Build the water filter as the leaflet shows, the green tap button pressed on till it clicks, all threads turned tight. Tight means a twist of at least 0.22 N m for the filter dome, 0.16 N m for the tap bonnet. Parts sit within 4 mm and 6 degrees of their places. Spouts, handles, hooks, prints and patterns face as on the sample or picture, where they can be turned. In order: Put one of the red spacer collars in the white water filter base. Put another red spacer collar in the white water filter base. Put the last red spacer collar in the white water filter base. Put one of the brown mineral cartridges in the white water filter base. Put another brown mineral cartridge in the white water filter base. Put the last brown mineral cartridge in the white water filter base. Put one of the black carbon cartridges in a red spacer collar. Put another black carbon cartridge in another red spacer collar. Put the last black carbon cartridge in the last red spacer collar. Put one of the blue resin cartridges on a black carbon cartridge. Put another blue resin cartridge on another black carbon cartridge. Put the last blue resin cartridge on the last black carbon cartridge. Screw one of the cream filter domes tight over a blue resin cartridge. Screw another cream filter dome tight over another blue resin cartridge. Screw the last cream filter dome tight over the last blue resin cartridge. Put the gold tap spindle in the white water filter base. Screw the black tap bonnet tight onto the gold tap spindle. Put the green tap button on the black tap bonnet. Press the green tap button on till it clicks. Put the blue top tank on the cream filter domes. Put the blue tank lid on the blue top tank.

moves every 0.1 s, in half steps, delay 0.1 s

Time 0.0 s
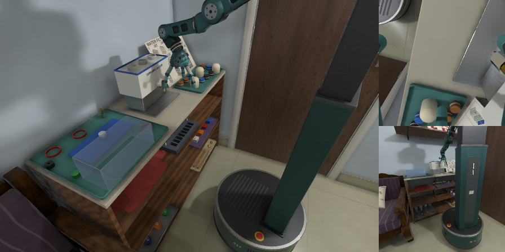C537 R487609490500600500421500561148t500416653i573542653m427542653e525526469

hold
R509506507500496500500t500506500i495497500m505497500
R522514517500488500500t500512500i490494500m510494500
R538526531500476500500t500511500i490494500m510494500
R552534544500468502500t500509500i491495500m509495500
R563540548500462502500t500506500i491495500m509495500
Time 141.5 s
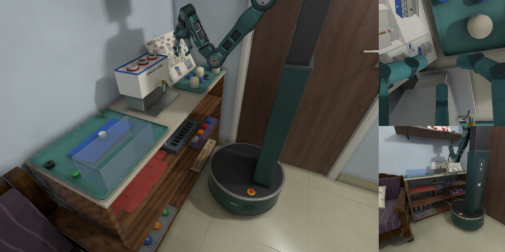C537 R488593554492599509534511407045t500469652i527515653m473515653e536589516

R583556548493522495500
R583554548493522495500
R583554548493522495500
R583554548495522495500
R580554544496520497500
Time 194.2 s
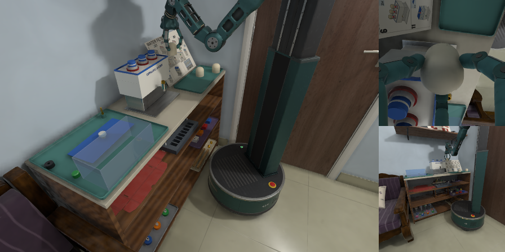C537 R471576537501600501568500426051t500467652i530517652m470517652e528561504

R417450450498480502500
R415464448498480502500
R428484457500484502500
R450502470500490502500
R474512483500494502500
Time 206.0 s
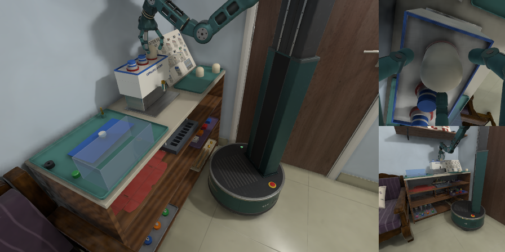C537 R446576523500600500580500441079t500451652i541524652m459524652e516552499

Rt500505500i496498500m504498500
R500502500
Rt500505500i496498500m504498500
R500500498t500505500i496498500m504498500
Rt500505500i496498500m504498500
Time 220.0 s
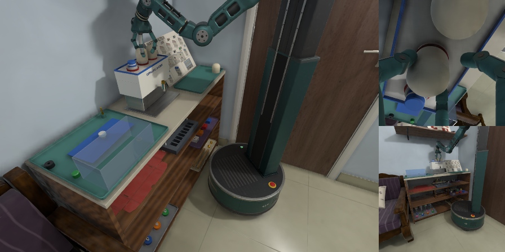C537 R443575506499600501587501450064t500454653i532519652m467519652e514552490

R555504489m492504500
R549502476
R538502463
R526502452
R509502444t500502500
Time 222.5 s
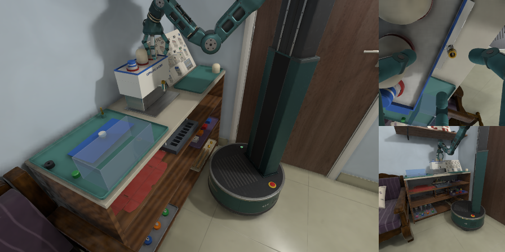C537 R457576499499600500586501449077t500455652i541524652m458524652e523560488

R474500453t500498500
R461500465t500497501
R451500480t500495501
R447502497t500494501
R447502513t500492501
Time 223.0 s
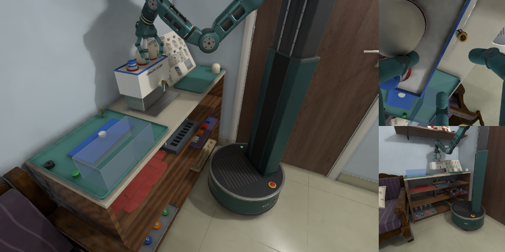C537 R449576489500600500587500450076t500458652i541524652m458524652e519557482

R456502532t500491501
R466502547t500491501
R483502555t500494500
R501500556
R517500550t500501500
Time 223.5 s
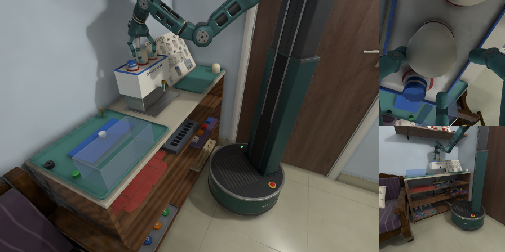C537 R440577498500600500587500451083t500446653i541524652m458524652e514551486

R529500541t500503500
R540500525t500504500
R546500510t500505500
R548502494t500506500
R546502480t500507499
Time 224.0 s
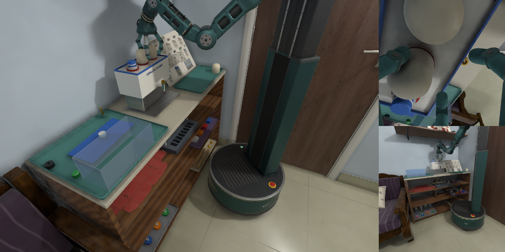C537 R449577506499600500586501450083t500447653i541524652m458524652e518556491

R538500463t500507499
R526500448t500506499
R507500431t500504500
R488500419
R453500433t500499500
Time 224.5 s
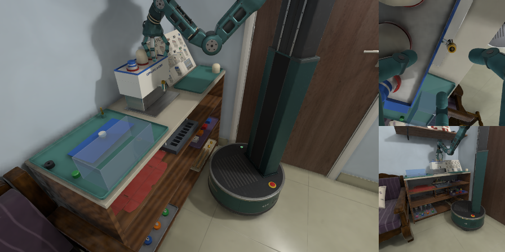C537 R457577494499600500586500450077t500455652i541524652m458524652e523561486

R425500465t500497500
R417500511500500500500
R425498548t500497500
R452494579
R477492590
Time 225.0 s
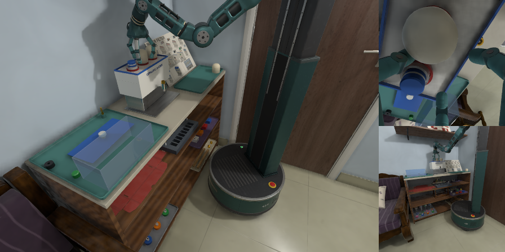C537 R439577494500600500587500450079t500452652i541524652m458524652e513551483

R494494563
hold
hold
R500500498
hold
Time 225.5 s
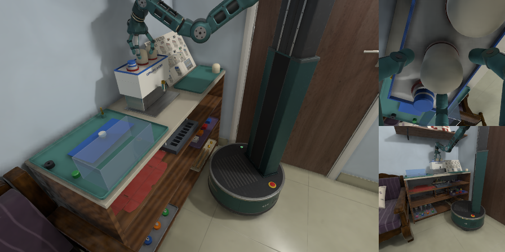C537 R438576504500600500587500450080t500452652i541524652m458524652e511549490

hold
R512502498
R522504497
R531506502
R534502512
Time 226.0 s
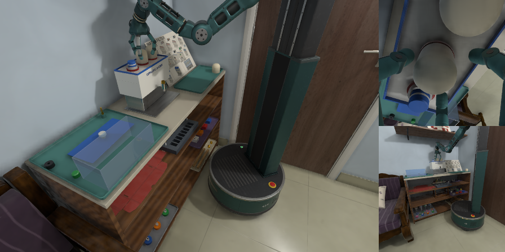C537 R440577504499600500587500450080t500452652i541524652m458524652e513550489

R542502515
R546500512
R548500500500500498500t500503500
R547500486
R541500471t500503500
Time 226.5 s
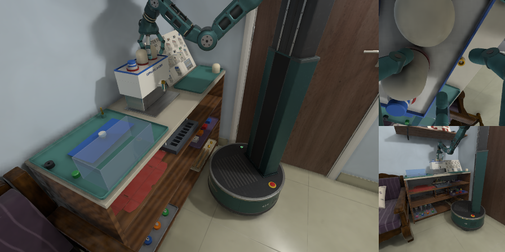C537 R452577506500600500586500450080t500450652i541524652m458524652e520557491

R529500462
R514500454
R502502451t500501501
R488502453
R474500455t500499501
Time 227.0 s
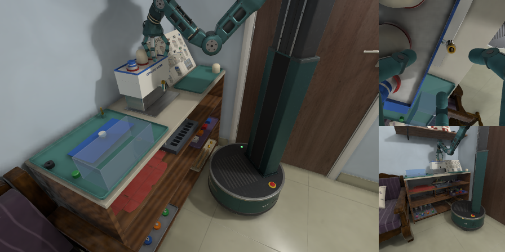C537 R457577496500600500586500449078t500454653i541524652m458524652e523561486

R459500467t500497500
R453500480
R451500496t500496500
R451500512t500495500
R455500528
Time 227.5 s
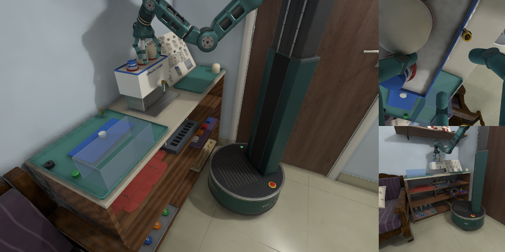C537 R447577489500600500587500450077t500455653i541524652m458524652e518556482

R463500543t500494500
R470496566
R476492582t500497500
R486494560
Rt500502500
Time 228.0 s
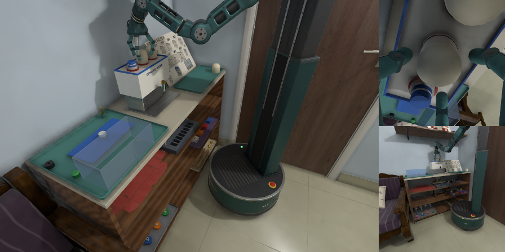C537 R438576503500600500586500450081t500449653i541524652m458524652e512549488

R500500502t500503500
R501500496
R501500496t500502500i498499500m502499500
R500498498t500505500i496498500m504498500
R500498498t500505500
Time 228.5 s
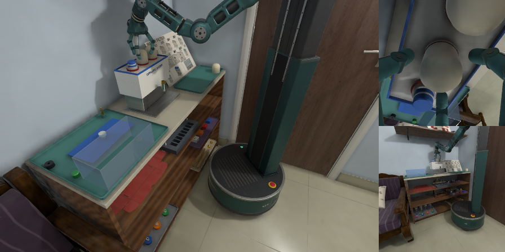C537 R438576504500600500586500450079t500452653i541524652m459524652e512549490

Rt500505500i496498500m504498500
Rt500505500i496498500m504498500
Rt500505500i496498500m504498500
R500500500t500505500i496498500m504497500
Rt500505500i496498500m504497500
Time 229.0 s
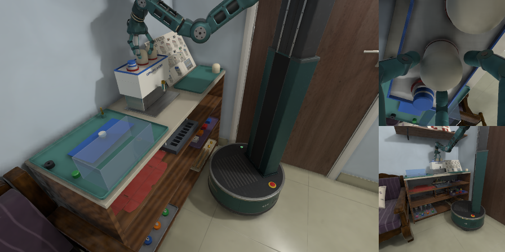C537 R438576503500600500586500450064t500460653i535520652m465520653e511548489

R500500502500502500500t500505500i496498500m504497500
R500500500500516500500t500505500i496498500m504497500
R500500500500534500500t500500499i496498500m504497500
R502500498500552500500i500500501m504497500
R502500498500564500500t500505499i496498499m504498499
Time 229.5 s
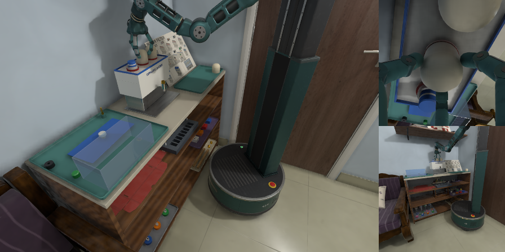C537 R438576504500600500577500436055t500463653i531518653m470518653e511548489

R500500500502568500500t500512497i489494496m510494496
R500500502502570500500t500518495i483490493m515491493
R500498500500570500500t500518495i483490493m517490493
R502498500500570500500m516490494
R502498500500568500500t500516495
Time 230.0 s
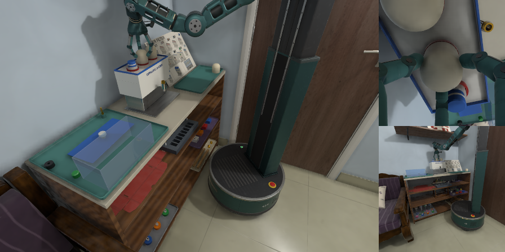C537 R437576504500600500525500403052t500465652i530517652m472516652e506541485

R502498500500568500500i484490494m516490494
R502498500500570500500
R502498500500568500500
R504498499500554500500
R504498499498538500500
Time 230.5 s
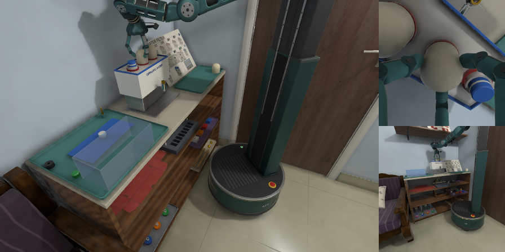C537 R437576504500600501467501406052t500465652i530517652m472516652e498526485

R504498499498520500500
R502498502500510500500i486490494m517489493
R502498502i486490495m517489493
Ri486490495m517489493
Rt500512496i489492496m513491495
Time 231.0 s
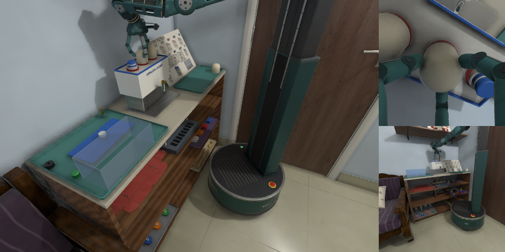C537 R437576504500600501457501410052t500465652i529517652m471517652e496520486

Rt500504499i496497499m505497499
Rt500499500i501500500m499500500
Rt500499500
Rt500498500i501501500m499501500
Rt500498500i502501500m499501500
Rt500496500i505503500m496502500
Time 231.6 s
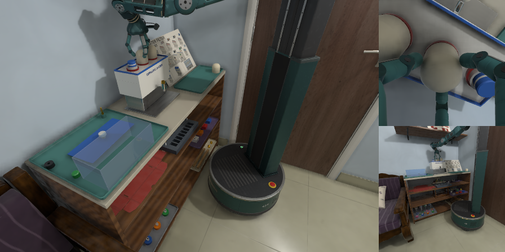C537 R438576504500600501455501411057t500462652i531518652m468519653e496520486

Rm496503500
hold
Rm499501500
R499498496500496500500
R499486496498486500500
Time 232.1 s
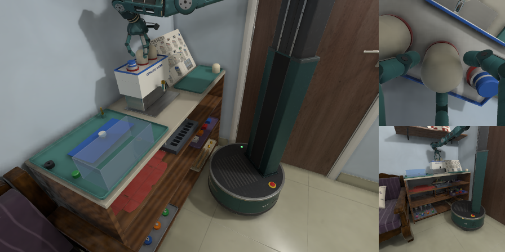C537 R438576504500600501455501411066t500459652i535520652m464521653e496519486

R500474498500472500500
R502466502500464500500
R502464504500464500500
R503460520500472498500
R505458540502482498500
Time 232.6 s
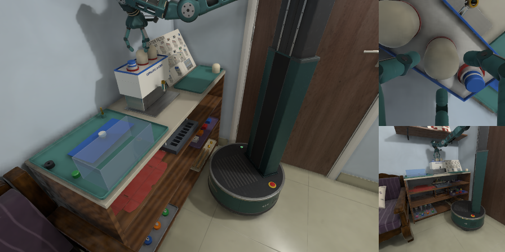C537 R438568504500600500480500402066t500459652i535520652m464521653e498526485

R511470571502486498500
R522492596501486496500
R534510609501488496500
R544518605504492498500
R557522596502498500500
